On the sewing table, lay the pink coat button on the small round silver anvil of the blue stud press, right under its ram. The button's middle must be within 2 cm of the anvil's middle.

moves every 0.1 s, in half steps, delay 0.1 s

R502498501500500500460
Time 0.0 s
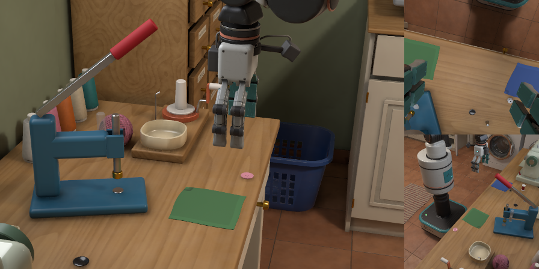C525 R515621508500600500477500403120e607501459

R504498506499504502460
R508502515497510503460
R512506527494518506460
R514508539491524508460
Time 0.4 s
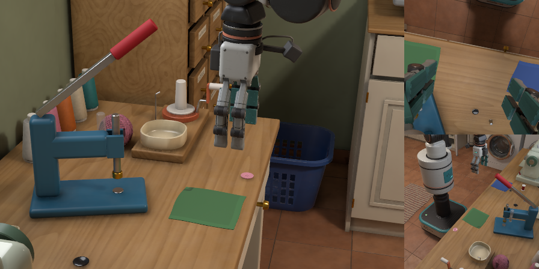C525 R516622512498600498470497405079e607502461

R516510546489528507465
R517512550489532509500
R519514551489534509500
R521514551487534508500
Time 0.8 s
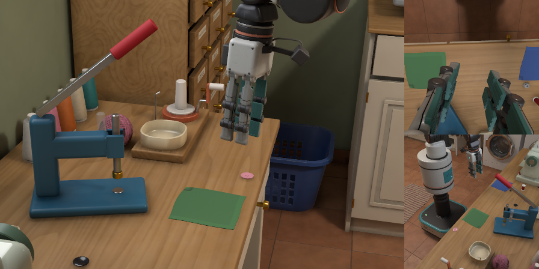C525 R520625523490599490449486415044e606503466

R518516553485532506500
R518516553485532506500
R518514553484534505500
R519514551484534505500
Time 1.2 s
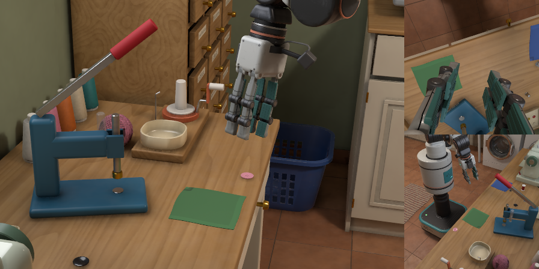C525 R524629536480596480428472437044e604505475

R516516552484532505500
R516516552482532503500
R516516552480532502500
R517516550480530502500
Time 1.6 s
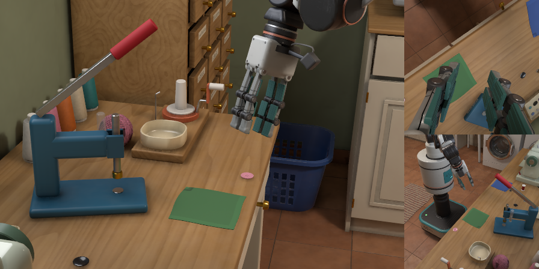C525 R527633547473592473417463458044e602510486

R516518552480530502500
R516518552481530500500
R516518552479530499500
R514518551479530499500
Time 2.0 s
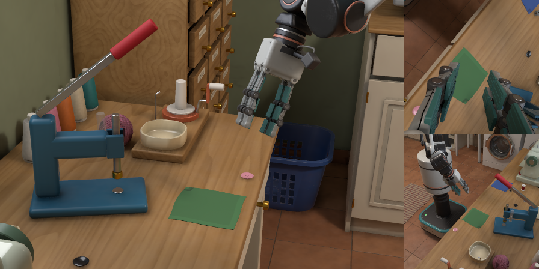C525 R531638559465587466410458485044e600516498

R514520553477528499500
R516520554477528499500
R516520554475528498500
R514522551475528498500
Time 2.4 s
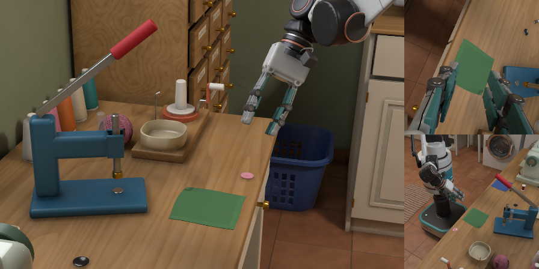C525 R534643571458581459410459513044e600525511

R512524553476526496500
R512526553474526496500
R512528553474526496500
R512530553474524496500
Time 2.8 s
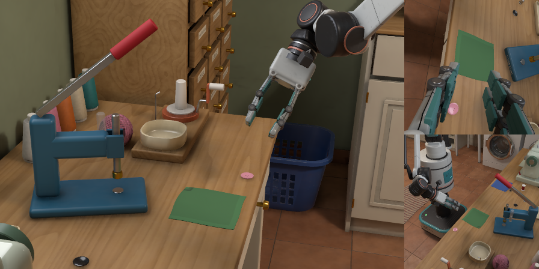C525 R536649584451573453414467539044e601537523

R511532550474524496500
R509536549472524495500
R505540542473522493500
R500546538473522493500
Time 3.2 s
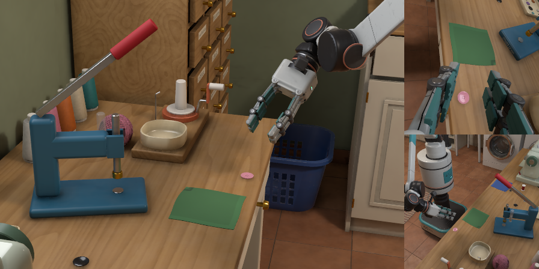C525 R538658595445565447421482559044e602553535

R496544526473520493500
R492540512477516494500
R489530501482512496500
R491520495488508498500
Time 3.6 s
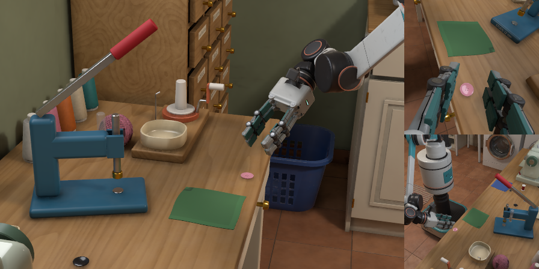C525 R536668599441557443429497570044e601567541

R496510494494506498500
R499502497
R501498498500500500500
hold
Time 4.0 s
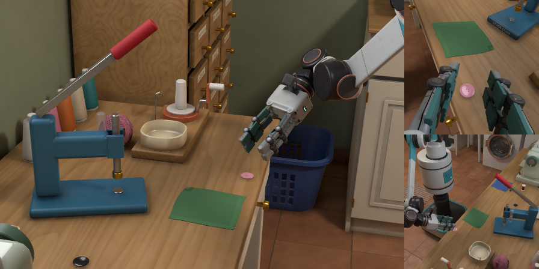C525 R535669598440556443431500572044e601569542

hold
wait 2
R503492497
hold
hold
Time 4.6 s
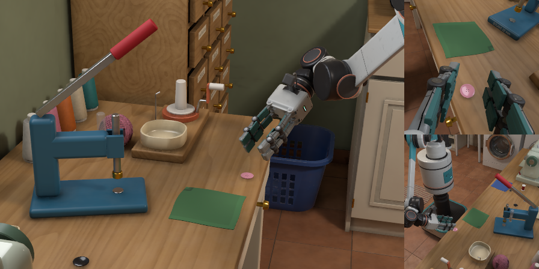C525 R535669598440556442431500572044e601569541

hold
R494508494
R489518490
R485526487
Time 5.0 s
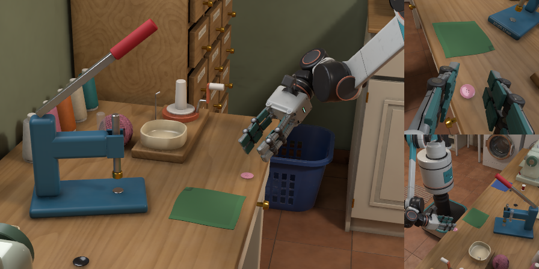C525 R533672597440556442431500572044e600570542

R484528484
R485528482
R490524486
R494516492
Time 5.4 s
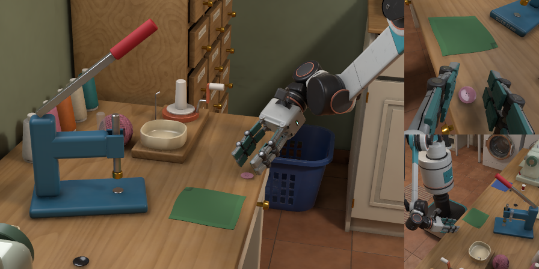C525 R530678594440556442431500572044e598574542

R497510495
R499504497
R501500498
hold
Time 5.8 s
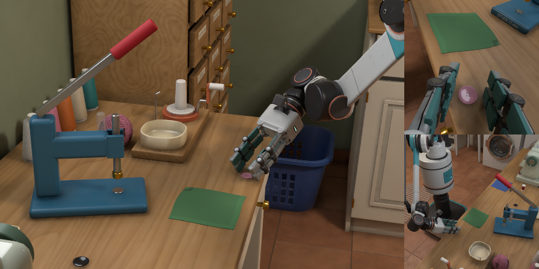C525 R530680594440556442431500572044e597575542

R501496498500500500482
hold
hold
hold
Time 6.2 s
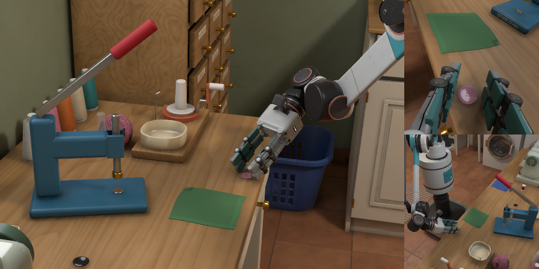C525 R530680594440556442431500572029e597576542

hold
hold
R501484496500500500496
R496470494500502500500
R483460488502508501500
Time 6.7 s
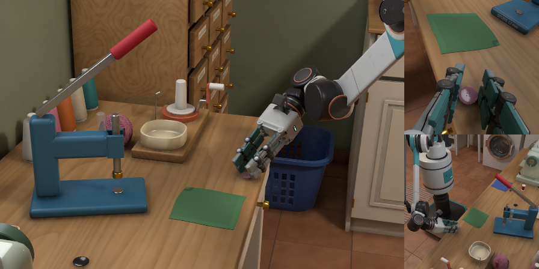C525 R530678594440556442431500572029e597573542

R468458481502514501500
R450462473500520500500
R434470465500524500500
R425478460500524500500
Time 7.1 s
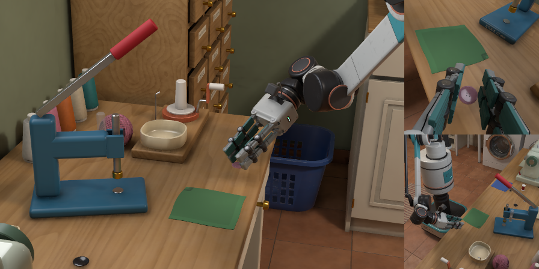C525 R520671589434556450440500580029e594561536

R423484459499526502500
R423490459499526502500
R422492457500526500500
R422494457500526500500
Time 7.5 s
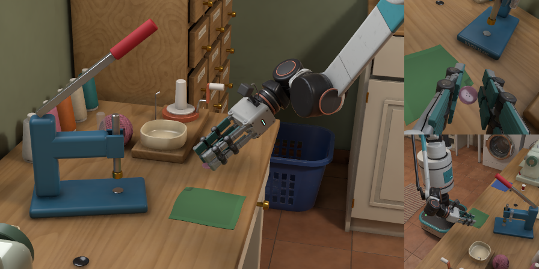C525 R503668580425556464457501590029e586554529

R421496459502526501500
R424498462502526501500
R430500464500524500500
R439500469500520500500
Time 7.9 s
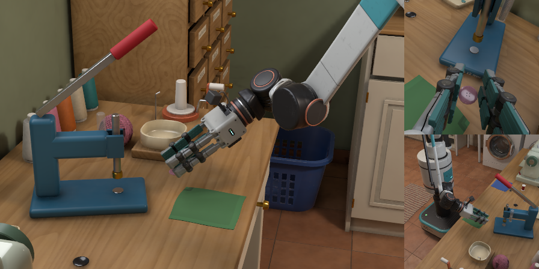C525 R485668572420556479475500597029e578550521

R449500475501516503500
R464502482
R477504488500502500500
R487502494
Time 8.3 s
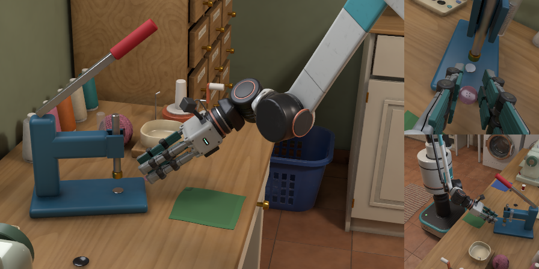C525 R475669567418556487484500599029e573551518

hold
hold
hold
R491498497
R479500495
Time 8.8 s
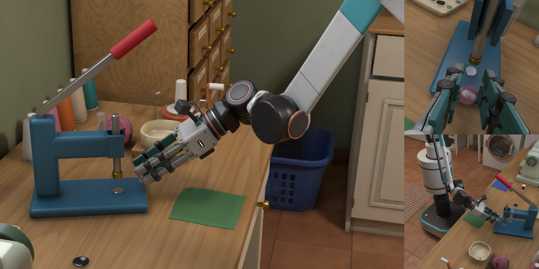C525 R473670567418556487484500599029e572551517

R468502494
R465504492
R465504492
R466504493
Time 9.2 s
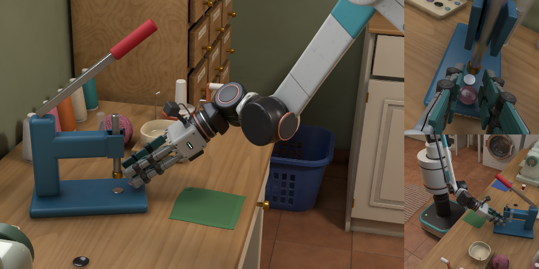C525 R466671566418556487484500599029e568554516

R472504495
R477506494
R485506495
R493504496
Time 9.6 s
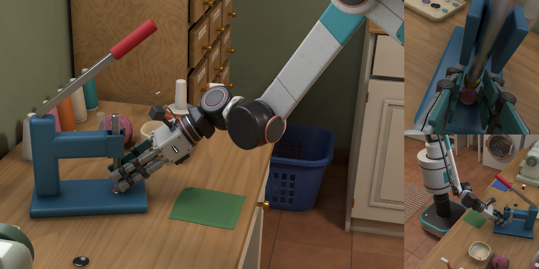C525 R460673565418556487484500599029e565558516

R499500497
R501498498
hold
hold
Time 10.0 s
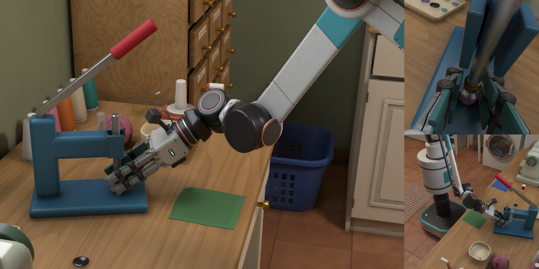C525 R459674565418556487484500599029e565558516

R501496498500500500530
hold
hold
hold
hold
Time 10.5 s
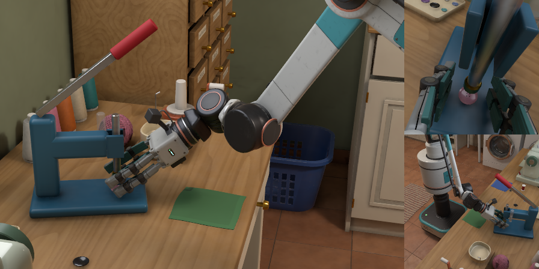C525 R459674565418556487484500599059e565558516

hold
R511496499
R525492502
R541486503
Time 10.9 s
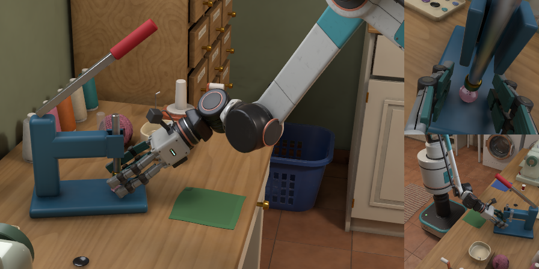C525 R461674565418556487484500599059e566557516

R557480506
R567474508
R571468509
R569466508
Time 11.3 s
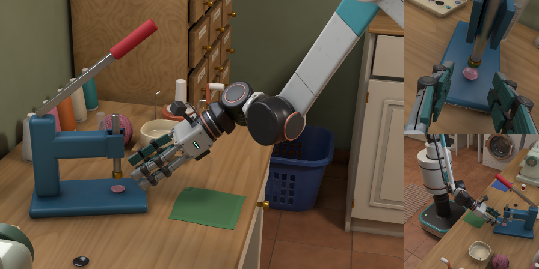C525 R475669567418556487484500599059e574550517

R564466509
R554468508
R540472505
R527482503
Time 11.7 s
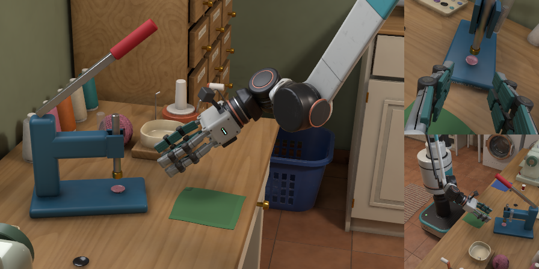C525 R487662569418556487484500599059e581543517

hold
R503496499
hold
hold
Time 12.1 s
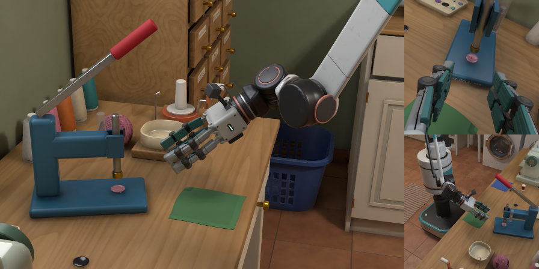C525 R489662569418556487484500599059e582542517

hold
hold
hold
hold
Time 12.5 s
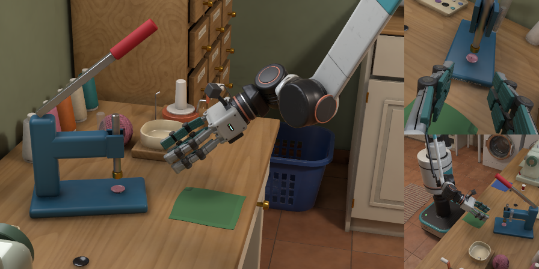C525 R489661569418556487484500599059e582542517

hold
hold
hold
hold
